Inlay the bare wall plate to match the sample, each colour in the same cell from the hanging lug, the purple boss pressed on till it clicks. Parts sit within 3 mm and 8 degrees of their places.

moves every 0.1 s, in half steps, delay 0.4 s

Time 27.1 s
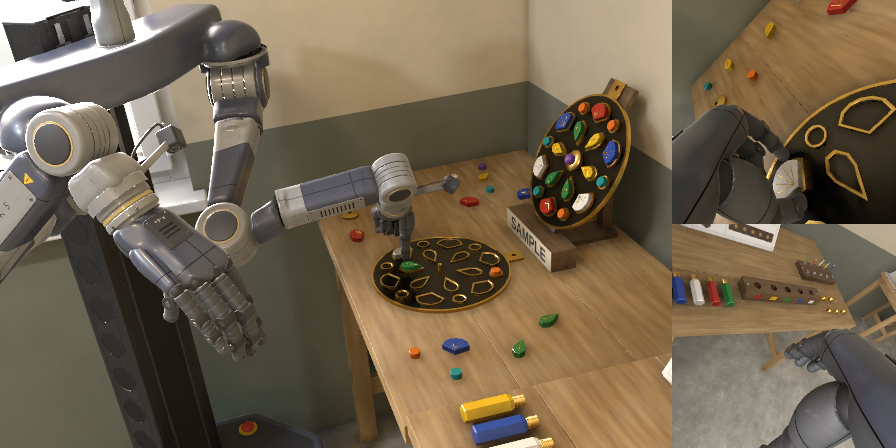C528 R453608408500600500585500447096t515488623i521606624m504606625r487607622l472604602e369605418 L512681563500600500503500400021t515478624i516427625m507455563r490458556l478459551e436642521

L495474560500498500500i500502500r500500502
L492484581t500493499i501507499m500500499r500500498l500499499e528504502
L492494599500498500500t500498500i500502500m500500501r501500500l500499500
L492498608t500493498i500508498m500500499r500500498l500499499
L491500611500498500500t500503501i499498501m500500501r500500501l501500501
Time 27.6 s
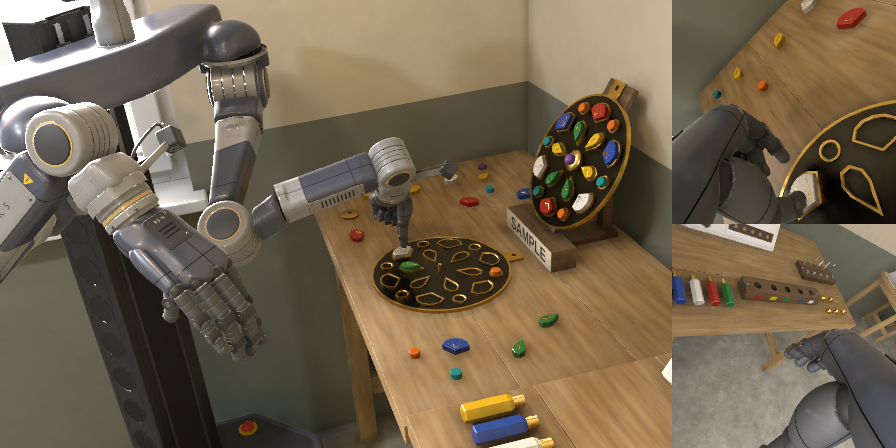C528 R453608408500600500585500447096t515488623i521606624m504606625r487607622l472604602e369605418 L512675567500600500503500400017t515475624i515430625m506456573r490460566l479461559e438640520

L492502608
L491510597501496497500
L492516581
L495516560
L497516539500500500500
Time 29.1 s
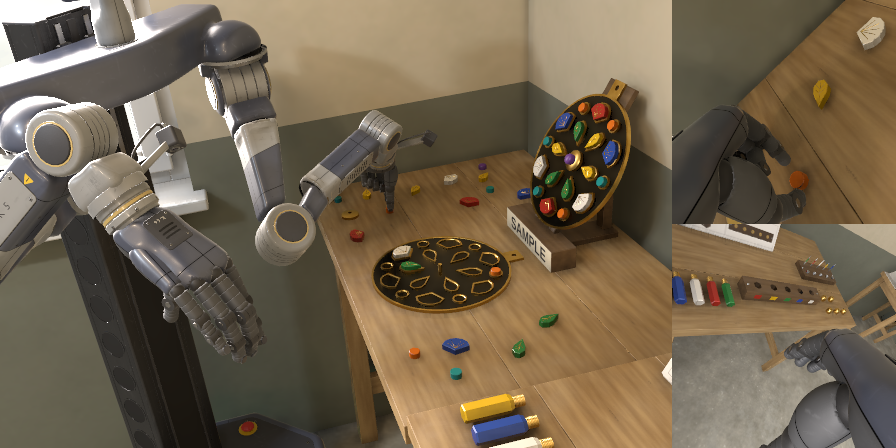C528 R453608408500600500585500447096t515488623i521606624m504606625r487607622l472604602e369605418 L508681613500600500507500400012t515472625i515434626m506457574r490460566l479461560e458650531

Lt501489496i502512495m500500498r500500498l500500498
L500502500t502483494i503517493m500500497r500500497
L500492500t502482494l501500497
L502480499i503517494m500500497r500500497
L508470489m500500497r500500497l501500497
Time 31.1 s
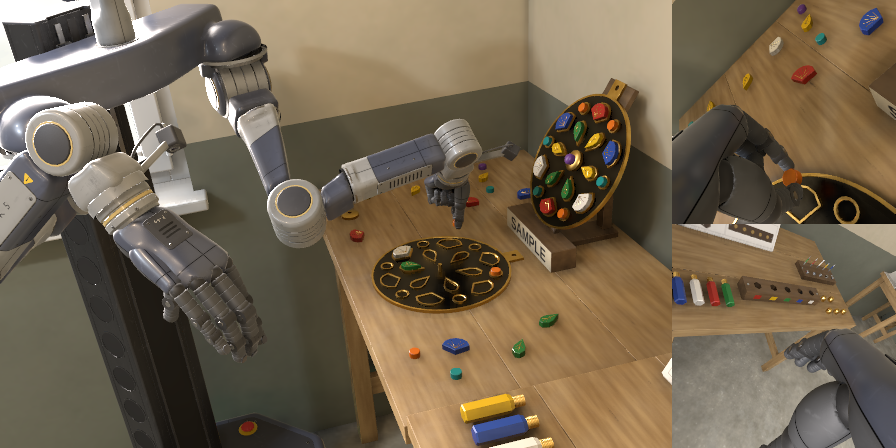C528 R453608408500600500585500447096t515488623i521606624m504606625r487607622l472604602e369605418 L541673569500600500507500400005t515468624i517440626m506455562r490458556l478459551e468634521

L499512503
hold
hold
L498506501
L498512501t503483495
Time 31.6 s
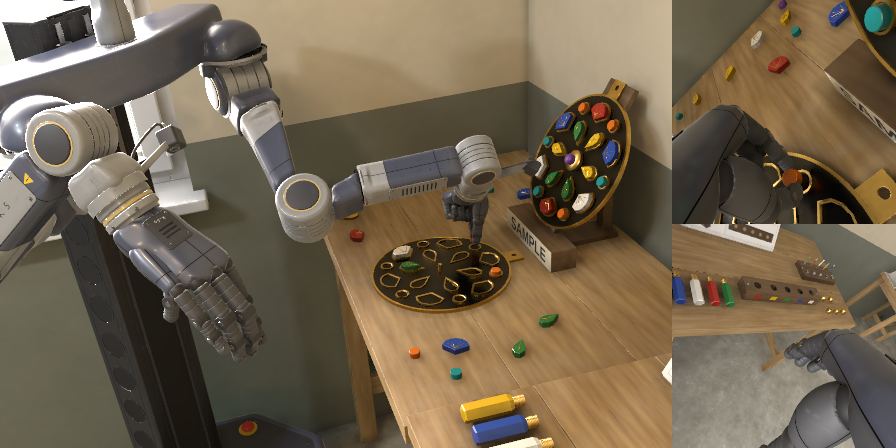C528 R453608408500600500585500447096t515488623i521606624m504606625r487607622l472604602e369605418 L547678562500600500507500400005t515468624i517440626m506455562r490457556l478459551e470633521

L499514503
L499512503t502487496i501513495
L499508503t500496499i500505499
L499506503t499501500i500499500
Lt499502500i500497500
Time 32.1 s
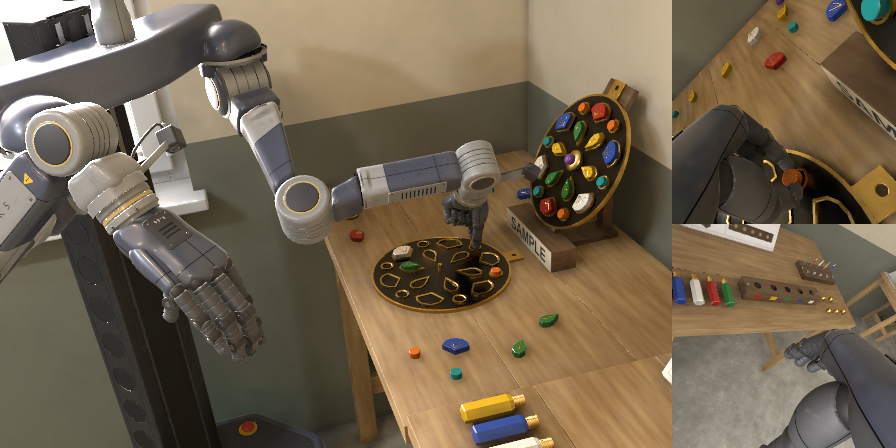C528 R453608408500600500585500447096t515488623i521606624m504606625r487607622l472604602e369605418 L546680561500600500507500400005t515468624i517440626m506455562r490457556l478459551e470634522

Lt499502500i500496500
Lt500503499i500494500
Lt500504500i499492501m500501505r500502504l500501502
Lt500503500i498491501m500501504r500501503l501502505
Lt500501500i498491501m500501508r500502507l500501504
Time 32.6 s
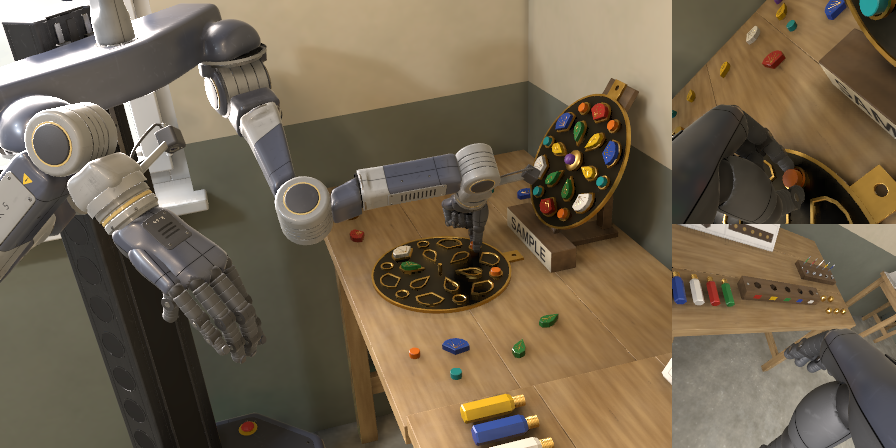C528 R453608408500600500585500447096t515488623i521606624m504606625r487607622l472604602e369605418 L546681562500600500507500400008t515471625i516440625m506455562r490457556l478459551e470634522

Lm500500504r500500504
Lt500499500r500500504l500500502
L499494503i499497501m500500502r500500502
L499480503t501496500i500501500m500500504r500501503l501501503
L499468512t500497500m500501503
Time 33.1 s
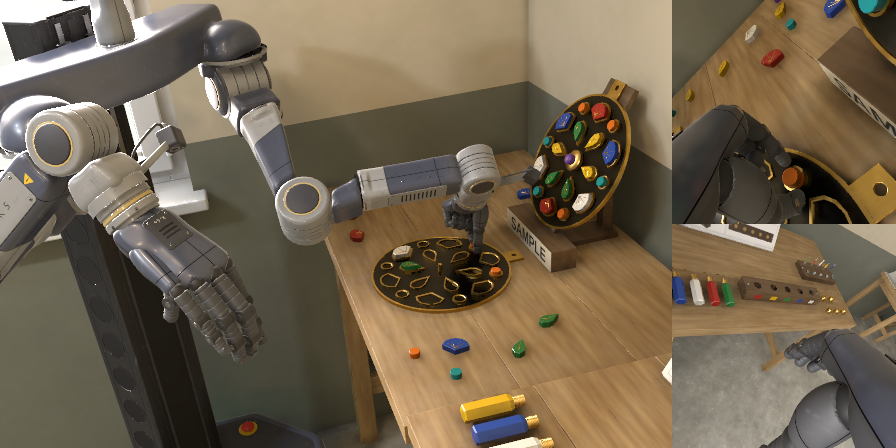C528 R453608408500600500585500447096t515488623i521606624m504606625r487607622l472604602e369605418 L546681562500600500507500400014t515474624i515433625m506457568r490459561l478460555e470635522

L499464529t500502500i500500499m500500502
L499470554t500509500i500495500m500500502r500500501l500500501
L499478578t500510500i500493500e522498509
L499488600e529500515
L499494614i500498500e536506525
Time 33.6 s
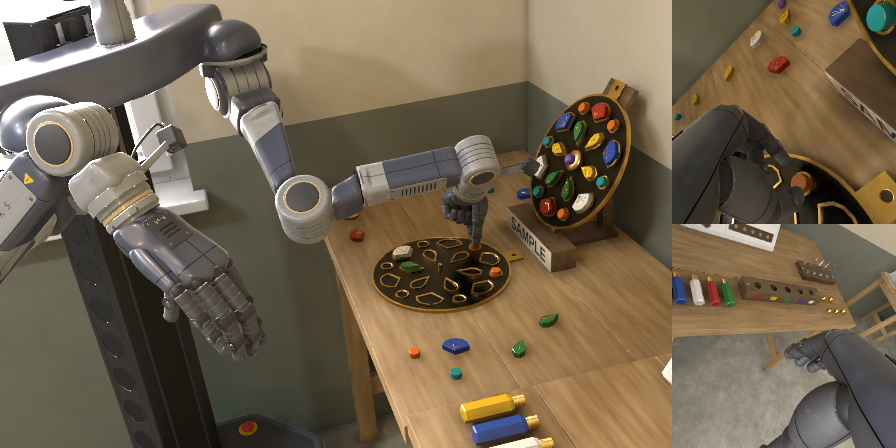C528 R453608408500600500585500447096t515488623i521606624m504606625r487607622l472604602e369605418 L546677563500600500507500400011t515471624i515432625m506457573r490460565l479461559e470634522

L498500621e541510534
L496500622e545508538
L498500621e547504542
L498500621e552502548
L498500621e552500553
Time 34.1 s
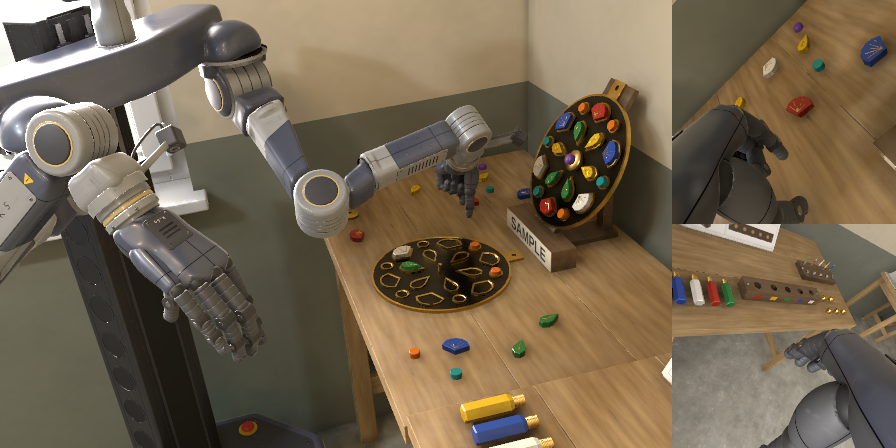C528 R453608408500600500585500447096t515488623i521606624m504606625r487607622l472604602e369605418 L546672588500600499507499400025t515481624i515425625m506457574r490459566l478461559e477634525

L498500621e553496559
L498504612e546496560
L498512598e538500557
L497516577502502499500e527502547
L498518552
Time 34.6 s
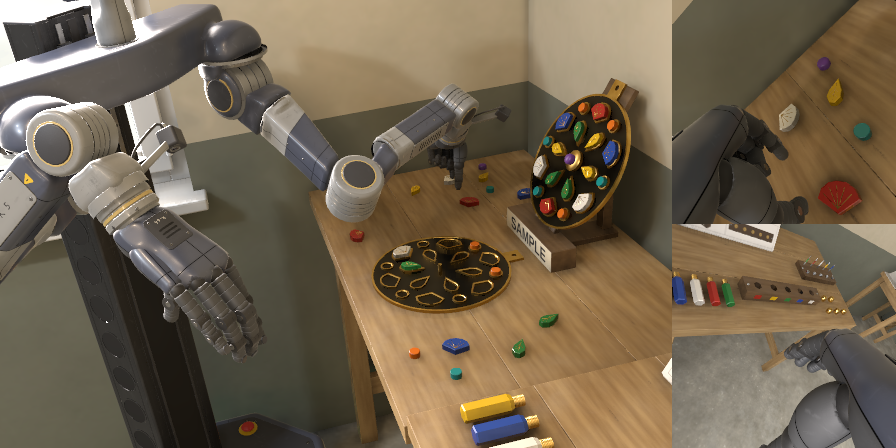C528 R453608408500600500585500447096t515488623i521606624m504606625r487607622l472604602e369605418 L546673621500600499507499400025t515481624i515425625m506457574r490459566l478461559e491634538

L499514529
hold
hold
hold
hold
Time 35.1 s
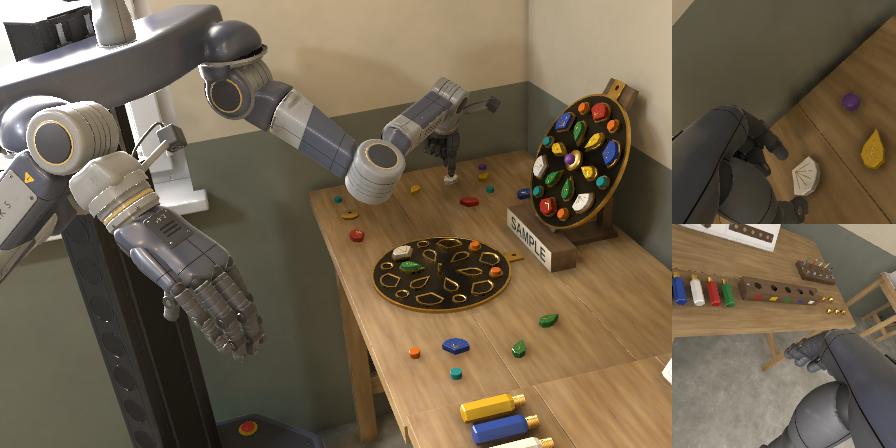C528 R453608408500600500585500447096t515488623i521606624m504606625r487607622l472604602e369605418 L545676643500600500506500400025t515481624i515425625m506457574r490459566l478461559e501634552

L498518501500498500500
L498534501t500495500i500503500
L500532500i500504500
L500520500t500495500i500504500
Lt500496500i500504500
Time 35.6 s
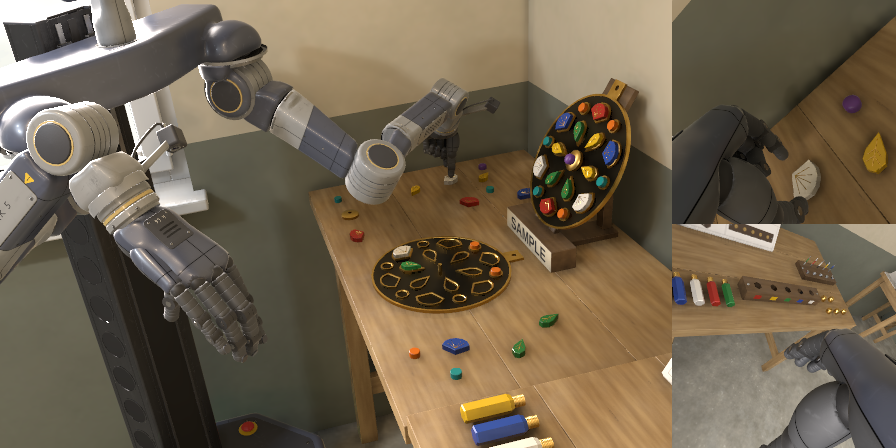C528 R453608408500600500585500447096t515488623i521606624m504606625r487607622l472604602e369605418 L545677643500600500506500400025t515481624i515425625m506457574r490459566l478461559e501634553

Lt500496500i500504500
L498502501i500504500
Lt500496500i500504500
L499500503t500497499
L498492501t500490498i501509498m500500498r500500498l501500498
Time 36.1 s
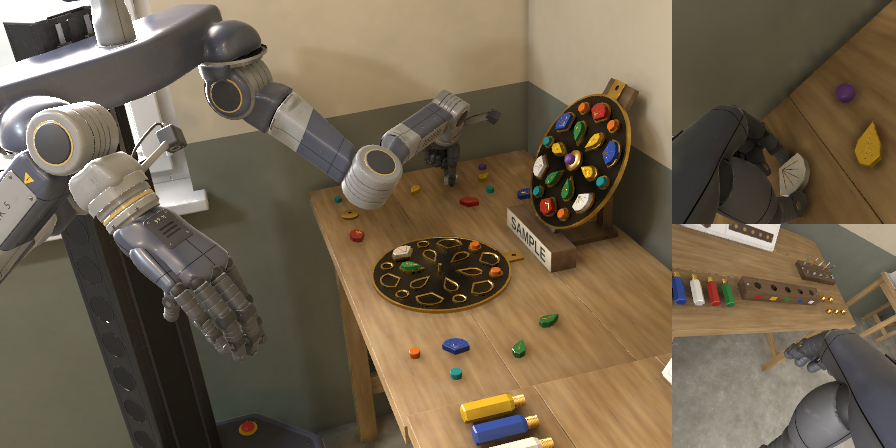C528 R453608408500600500585500447096t515488623i521606624m504606625r487607622l472604602e369605418 L546683643500600500507500400017t515476624i515430625m506457574r490459566l478461559e499637554

L497480499t501484496i502515496m500500497r500500497
L494468483500504500500t501483495i502516495m500500497l501499497
L491464462500510500500t502482495i502517495m500500497r500500497
L485466436500518500500m500500497r500500497l501500498e469496444
L478470413500522500500m500500497l500500498e450502428
L474480395500526500500i503517495m500500497r500500497l500500498e431512424
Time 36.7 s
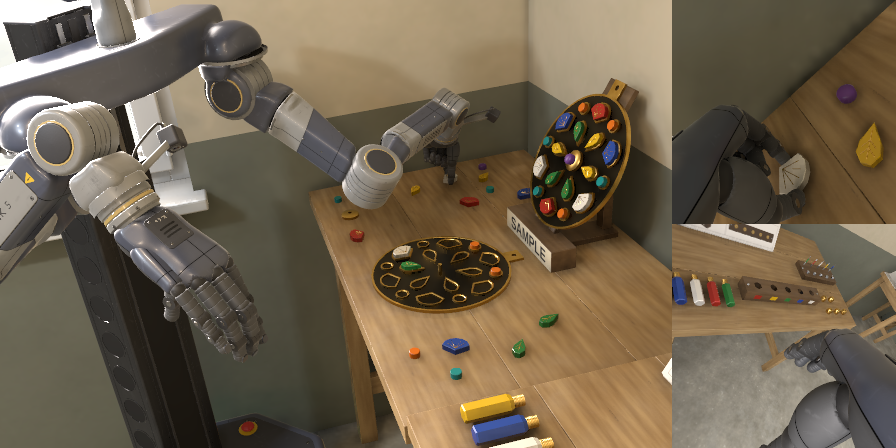C528 R453608408500600500585500447096t515488623i521606624m504606625r487607622l472604602e369605418 L545681643500600500507500400014t515473624i515432625m507457573r490459564l479461558e500636554

L474488386498530501500e416518427
L473494382498532501500m500500497r500499497l500499498e406518434
L473498382498532501500e398516444
L473500382498530501500m500500497r500499498l500499498e397514456
L473502382498530501500e397510465
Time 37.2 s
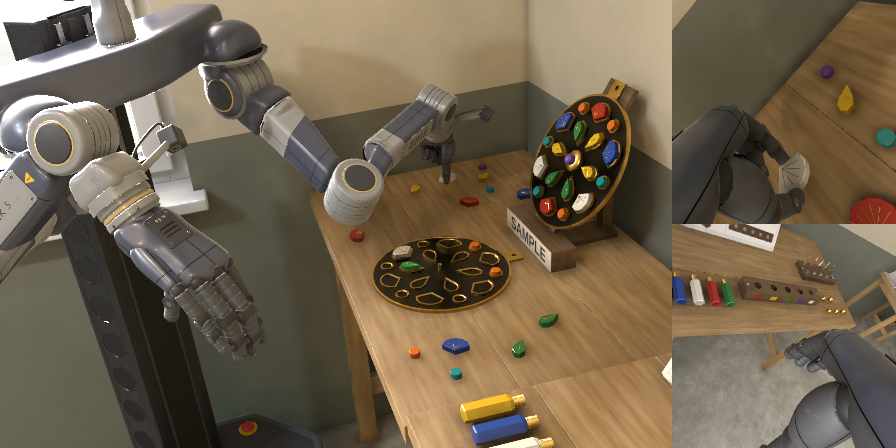C528 R453608408500600500585500447096t515488623i521606624m504606625r487607622l472604602e369605418 L541673623500600501490501401013t515473624i515433625m507457568r490460561l479460555e488637538

L473502382499530503500m500499498r500499498e399508475
L474500380499530503500e404504484
L475500381498532501500e407500491
L473500382498532501500e414498497
L473500382498530501500e425496500
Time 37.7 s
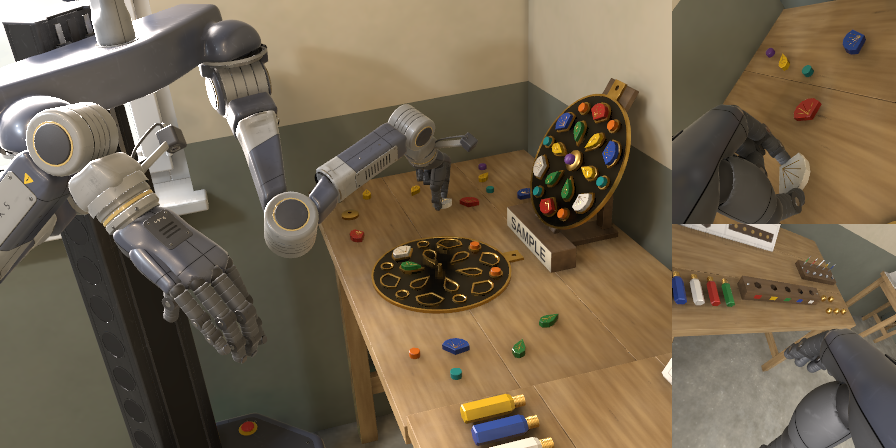C528 R453608408500600500585500447096t515488623i521606624m504606625r487607622l472604602e369605418 L533672587501600500458500409013t515473624i516433625m507457564r490459557l478459552e454642523

L475500381498530501500e436496504
L475500383500532500500e444494507
L474500386500530500500
L477504396498526501500
L481510414498524501500
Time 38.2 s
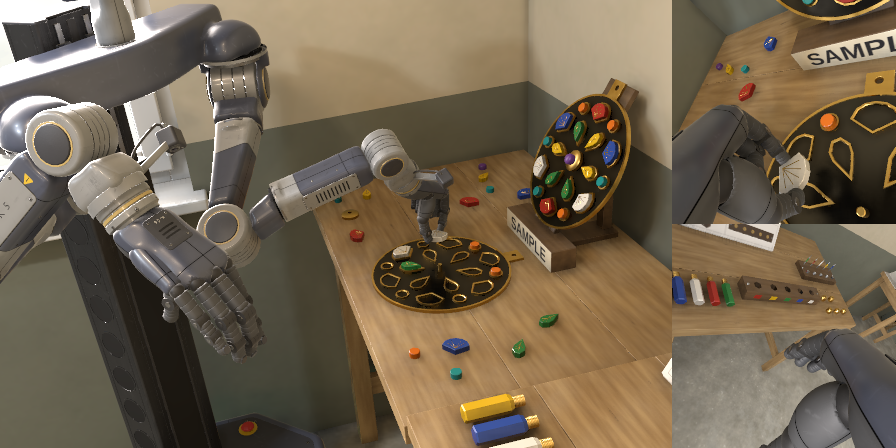C528 R453608408500600500585500447096t515488623i521606624m504606625r487607622l472604602e369605418 L526672556500600500435500424013t515473624i516433625m507456563r490458556l478459552e434642522

L487514440498518501500
L491518462498510501500
L494518483
L498518496500502500500
L499510503
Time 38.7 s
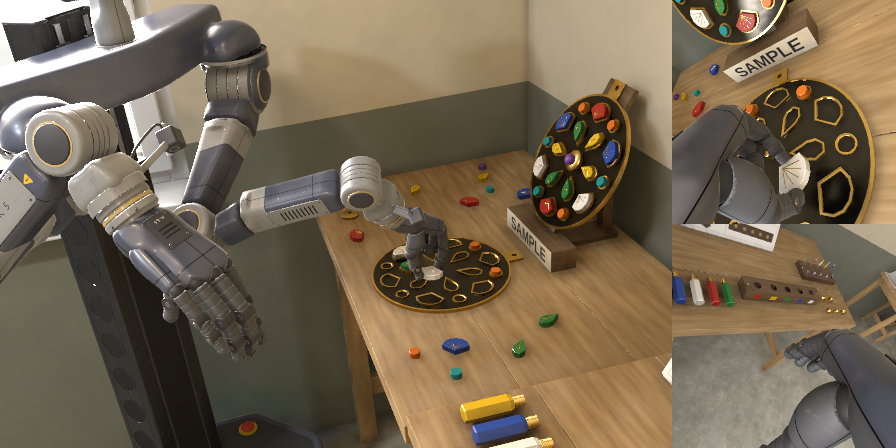C528 R453608408500600500585500447096t515488623i521606624m504606625r487607622l472604602e369605418 L520674526500600500417500444013t515473624i516433625m507456563r490458556l478459552e422642525

L500502504e498496496
hold
hold
hold
Lt503483495m500499499r499499499l500499499
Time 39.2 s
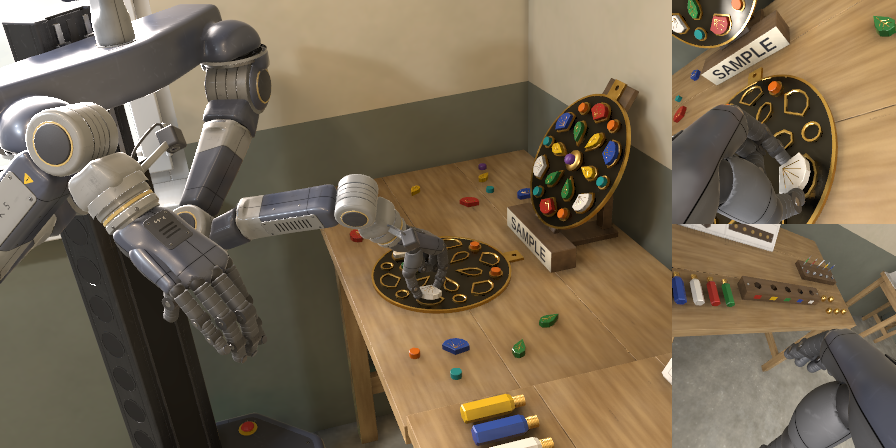C528 R453608408500600500585500447096t515488623i521606624m504606625r487607622l472604602e369605418 L519678521500600500415500448013t515473624i516433625m507456563r490458556l478459552e421643526

L498502501500496500500
L498506501500490500500
L498508501500490500500
L500510500
L501510502t501491498i501509498
L499506503t499500500i500501500
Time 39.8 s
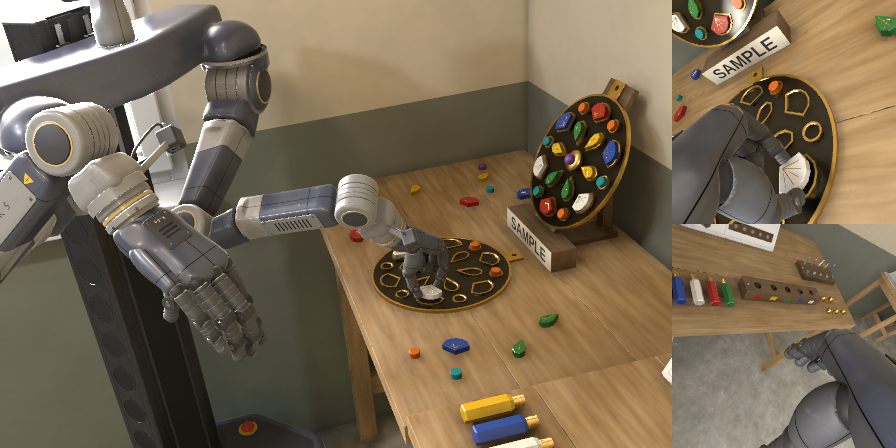C528 R453608408500600500585500447096t515488623i521606624m504606625r487607622l472604602e369605418 L519679521500600500415500447014t516473624i516433625m507455563r490457556l478458551e421643526

Lt500502500i500498500
L499502503t500503500i500497500
Lt500504500i500497500
Li500497500
Li500497500
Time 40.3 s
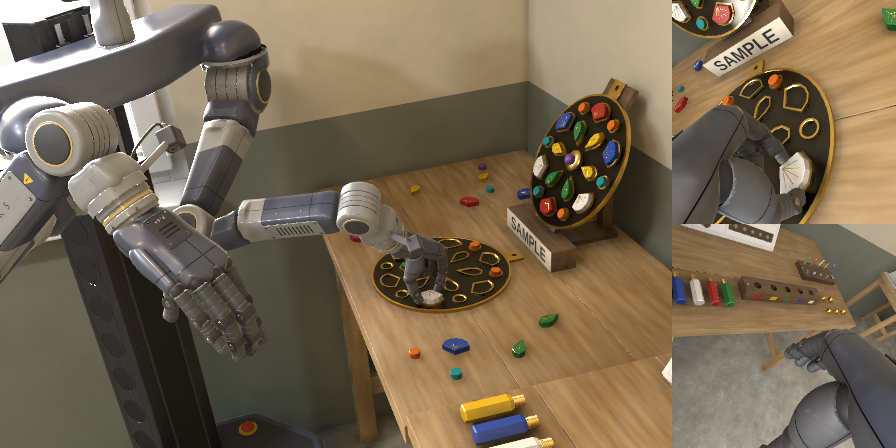C528 R453608408500600500585500447096t515488623i521606624m504606625r487607622l472604602e369605418 L519681521500600500418500443015t515473624i516432625m507455562r490457555l478458551e421643526

hold
Lt500502500i500500499m500501503r500502502l500501502
L499492503i500501500m500502507r500501503l500501503
L499480503m500501508r500502507l501502506
L504468489t500503500i500498500m500501507l501501504
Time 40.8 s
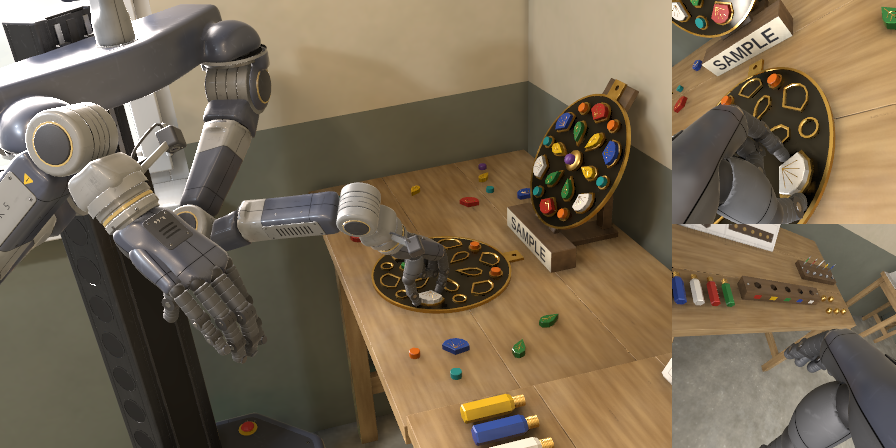C528 R453608408500600500585500447096t515488623i521606624m504606625r487607622l472604602e369605418 L519681521500600500418500443022t515477624i515426625m507455562r490457555l478458551e421643526

L509464467498498501500m500500505r500501503
L514470440t500502500r500500502l500500502
L521480415500496500500m500500502r500500502e536462463
L525494399500494500500e546460462
L525508395499496498500r500500502l500500502e553464468
L521516410499496498500r500500502
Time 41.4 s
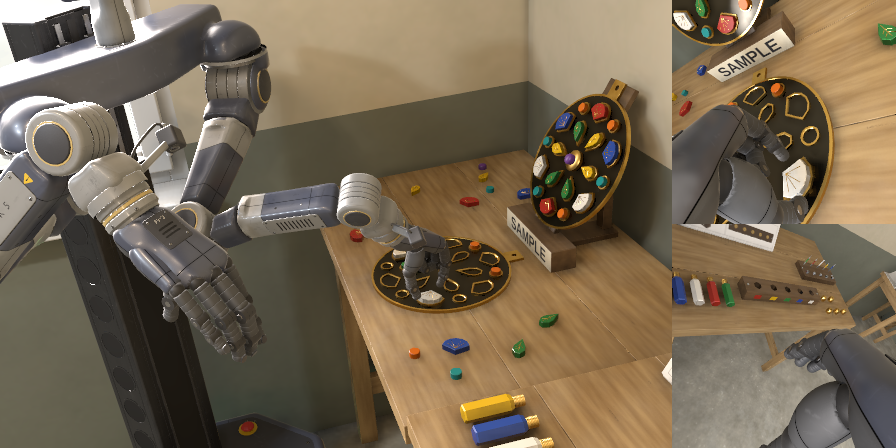C528 R453608408500600500585500447096t515488623i521606624m504606625r487607622l472604602e369605418 L519675517500600500418500443024t515481624i515426625m507457572r490459562l478460556e423640523

L516516435l501500501
L509512463l501501501
hold
hold
hold
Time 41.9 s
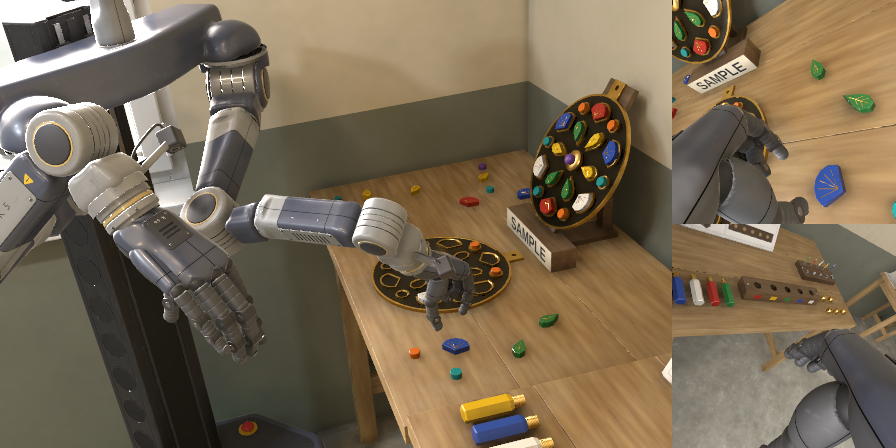C528 R453608408500600500585500447096t515488623i521606624m504606625r487607622l472604602e369605418 L526675491500600501421500439025t515481624i515425625m507457574r490460565l478460559e436630514

hold
L499518503500498500500
L499536503t500496500i499503500
L499532503t500495500
L499518503i500504500
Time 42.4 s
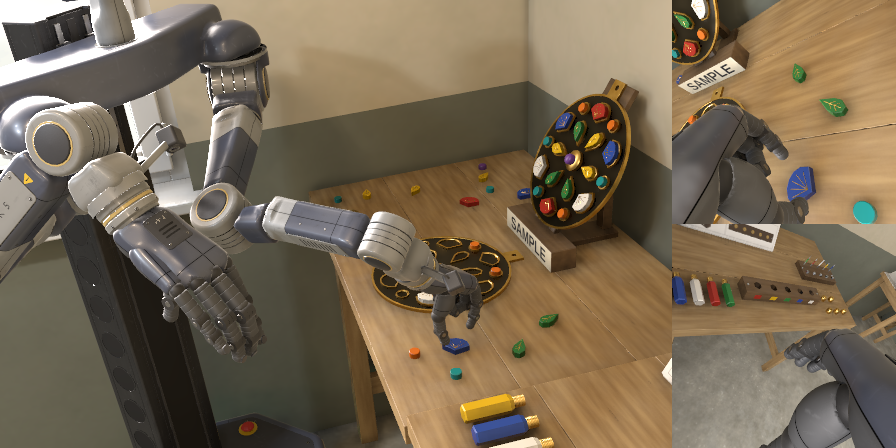C528 R453608408500600500585500447096t515488623i521606624m504606625r487607622l472604602e369605418 L527677486500600500421500439025t515481624i515425625m507457574r490460566l479461560e439629513

L499508503t500496500i500504500
Lt500496500
Li500504500
Lt500496500i500504500
Lt500495500i500504500
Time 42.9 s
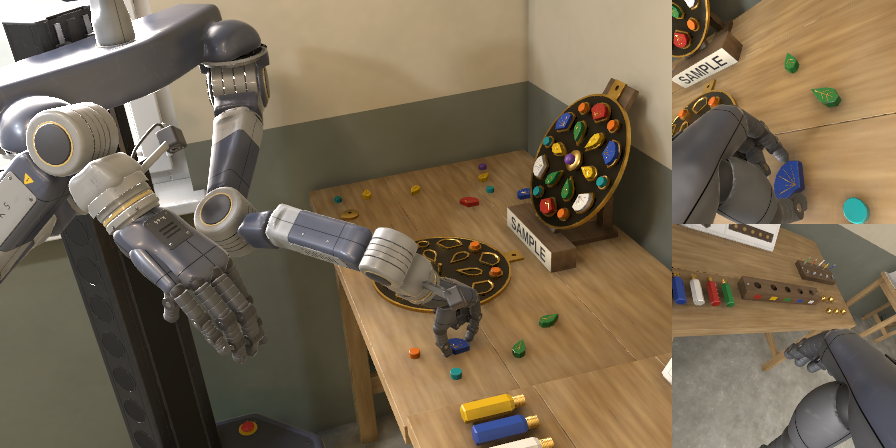C528 R453608408500600500585500447096t515488623i521606624m504606625r487607622l472604602e369605418 L527683486500600500421500438020t515477624i515428625m507457574r490460566l479461560e440632514

Li500499500
L500496504500500500500t501495499i501503499
L500486504t501489497i501510498m500500498r500500498l500500498
L502472508500506500500t501484495i502518495m500500497r500500497l501500497
L504462513500516500500m500500497e483492497
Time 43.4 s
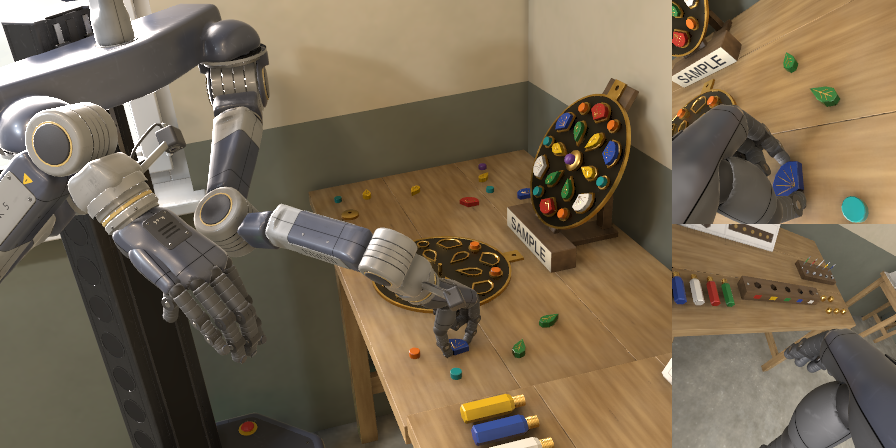C528 R453608408500600500585500447096t515488623i521606624m504606625r487607622l472604602e369605418 L527683486500600500421500438016t515476625i515432625m507457574r490460566l479461560e440632514

L506462522500532500500t501483495i503517495m500500497r500500497l501499497e472500502
L510468531500546500500m500500497r500500497e469510508
L514478538500558500500m500500497l500500498e470516512
L515486541500566500500i502517495m500500497r500500497l500500498e477516513
L516492548500570500500
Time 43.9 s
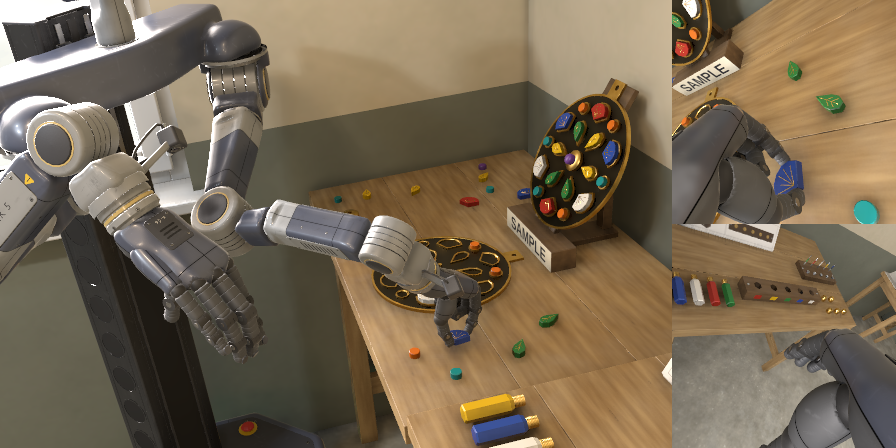C528 R453608408500600500585500447096t515488623i521606624m504606625r487607622l472604602e369605418 L528678487500600500418500443013t515473624i515433625m507457571r490460563l479461557e438631514

L516496548500570500500t502484496m500500497r500499497l500499498
L518498547499572498500
L518498547499572498500
L517498545500572500500m500499498r500499498l500499498
L517498545500572500500
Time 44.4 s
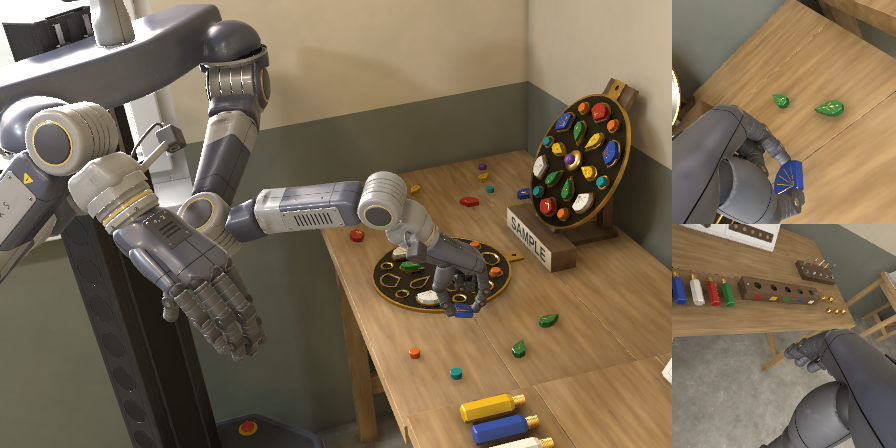C528 R453608408500600500585500447096t515488623i521606624m504606625r487607622l472604602e369605418 L531673497499600500400499495013t515473624i515433625m507457567r490460559l479460554e431635517

L517498545499572498500e580510510
L516500543500572500500m500499499r500499499
L516500543498572501500
L515500546498570501500
L514502544500566500500e588492527
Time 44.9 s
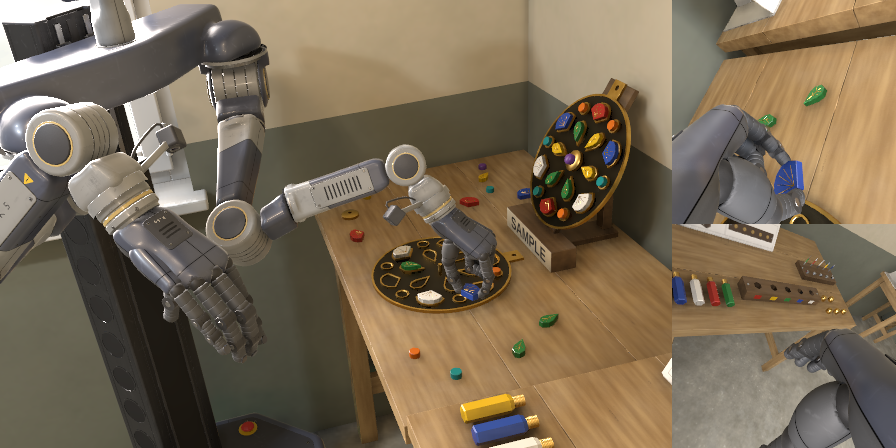C528 R453608408500600500585500447096t515488623i521606624m504606625r487607622l472604602e369605418 L536672509500600500419500559014t515473624i515433625m507456564r490458557l478459551e444641520

L514508538500558500500e575490526
L511512528500544500500
L505516520500530500500
L502518513501516502500
L501518506
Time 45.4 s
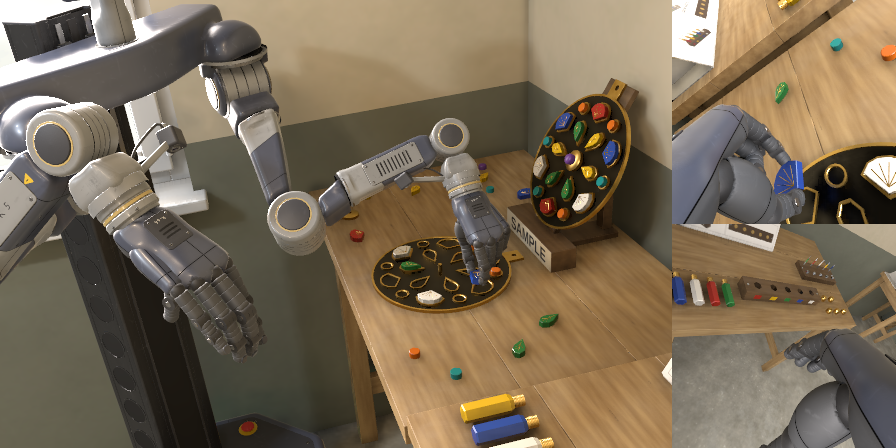C528 R453608408500600500585500447096t515488623i521606624m504606625r487607622l472604602e369605418 L541673521501600500473500596014t515473624i515433625m507455563r490458556l478459551e468641526

L499512503
hold
hold
L499500503499500498500
L498506501499496489500
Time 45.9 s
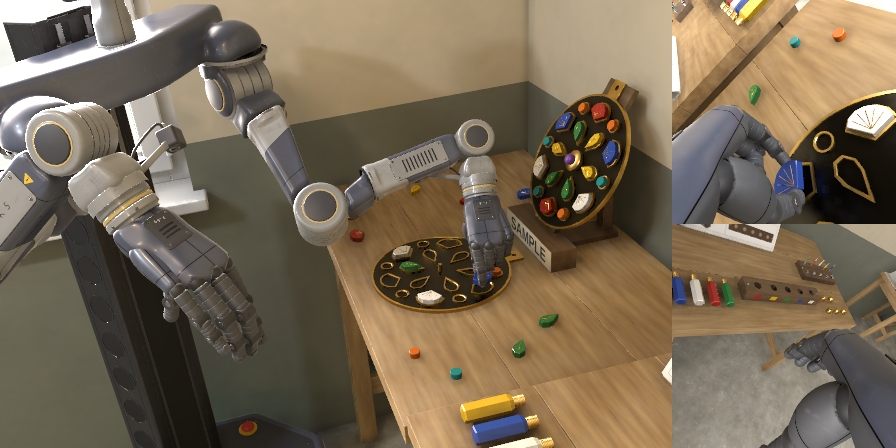C528 R453608408500600500585500447096t515488623i521606624m504606625r487607622l472604602e369605418 L543678525500600501497499600014t515473624i515433625m507455563r490458556l478459551e476642531

L496512500499492485500
L496512502501494488500
L499512503500498496500t502487497i502513497
L499508503t500496499i500504499
Lt500501500i500499500
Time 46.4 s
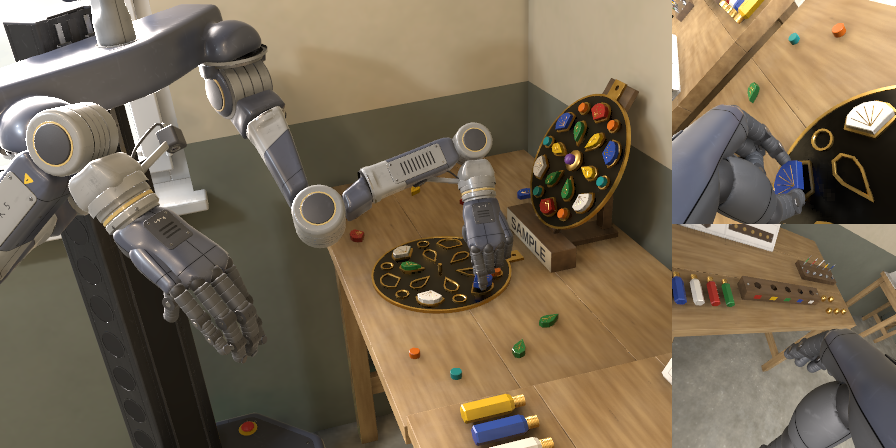C528 R453608408500600500585500447096t515488623i521606624m504606625r487607622l472604602e369605418 L543679525503600500496500600014t515473624i515433625m507455563r490458556l478459551e474643531

L499504503t500502500i500497500
Lt500503500i500496500
Lt500504500i500495500
hold
hold
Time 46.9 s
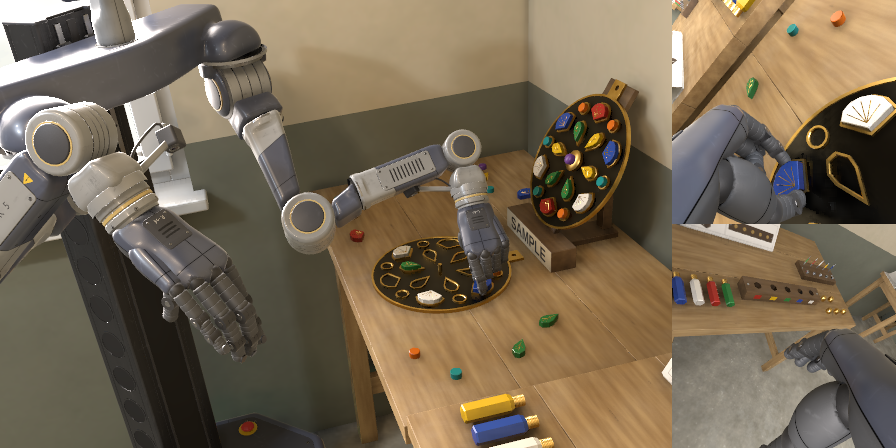C528 R453608408500600500585500447096t515488623i521606624m504606625r487607622l472604602e369605418 L543681525508600500493500600016t515475624i515433625m507455563r490458556l478459551e470646531

Lt500503500
L501498502t500503500
L501488502
L502474499t500497500i500502500m499502512r500502510l501502509
L515464484500492500500t500495500i500503500m499502511l501502508e512476483
L531464463499484503500t501488498i501509498m500501507r500501506l501501505e517464476
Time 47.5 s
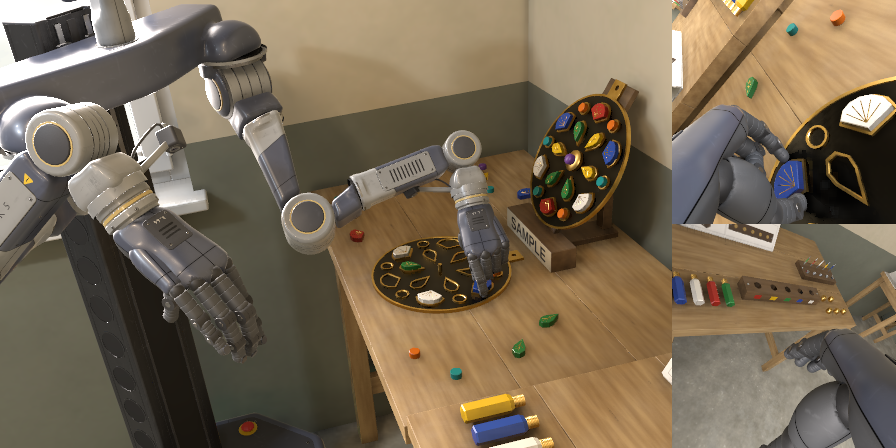C528 R453608408500600500585500447096t515488623i521606624m504606625r487607622l472604602e369605418 L543681525508600501493500600021t515478624i515428625m507455563r490458556l478459551e470646532

L550472438498474505500t500499500i500500501m500499503r500500503l500500502e522458476
L566484424499466507500t500495499i500505499m500499500r499500500e526456481
L571498417498464505500t499504501i499498501m500500502r500500502e527460487
L570510418497466504500m500500501e528464493
L554516437497472504500t500503501r500500501
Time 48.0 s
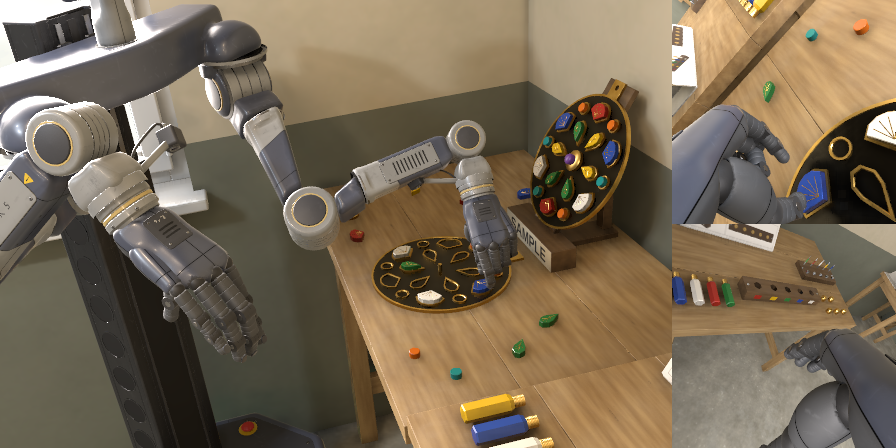C528 R453608408500600500585500447096t515488623i521606624m504606625r487607622l472604602e369605418 L546675521507600501487500599016t515475624i515431625m506457573r490460565l479461558e473641528

L536516459496480502500
L517510481
hold
L499498503499498498500
hold
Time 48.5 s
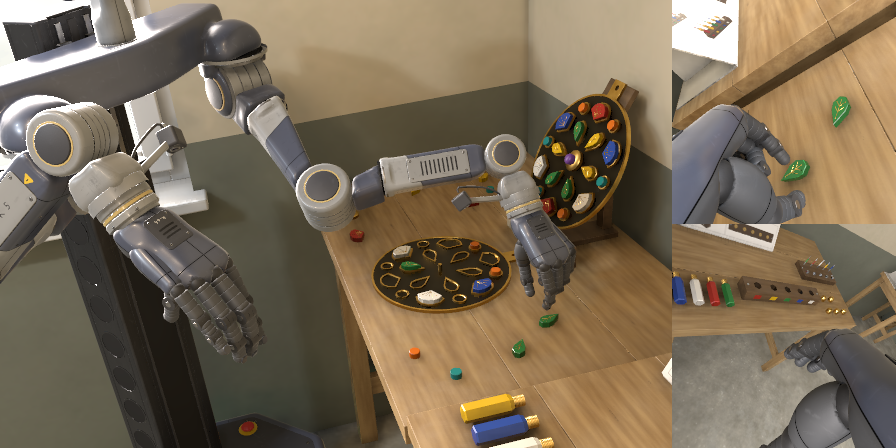C528 R453608408500600500585500447096t515488623i521606624m504606625r487607622l472604602e369605418 L564675500500600501459499591016t515475624i515431625m506457574r490460566l479461559e480630525

hold
L497518504
L497536504t500495500i500504500
L497532504t500494500
L499518503t500494500i500505500
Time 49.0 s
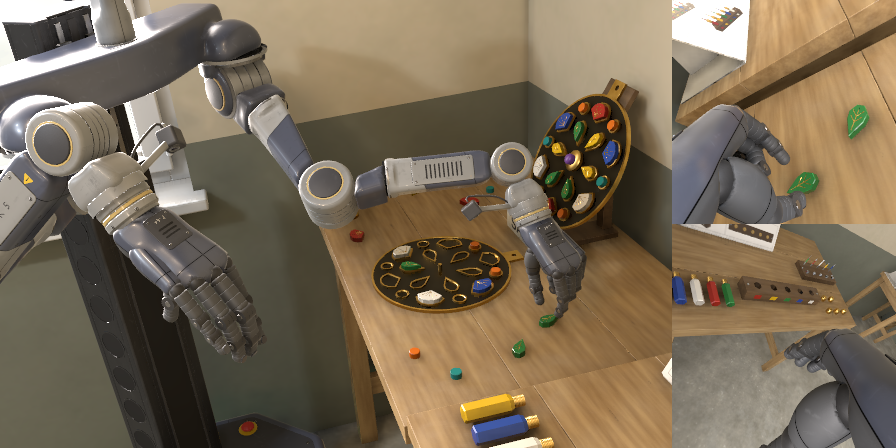C528 R453608408500600500585500447096t515488623i521606624m504606625r487607622l472604602e369605418 L566677497500600500454500589017t515475624i515431625m506457574r490460566l479461559e481630526

L499508503t500495500i500505500
Lt500496500i500505500
Lt500495500i500505500
Lt500498500i500501500
Lt501493498i501507498m500500499r500500499
